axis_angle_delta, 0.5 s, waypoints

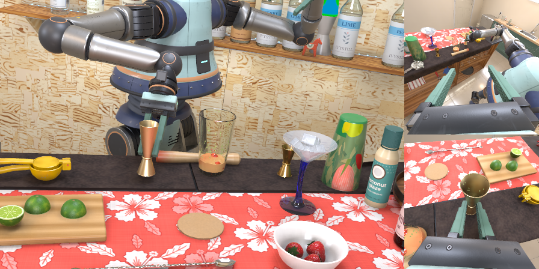R 389 -540 73, 34 -64 -69, -89 -47 0, 21. L 352 83 353, -5 -89 -45, -94 -11 32, 80. Camera 1097 -1381 576, -52 77 -38, 80 59 10

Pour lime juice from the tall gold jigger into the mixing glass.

right position: 0.0 0.0 0.0; gripper: 0.0
left position: 0.0 0.0 0.0
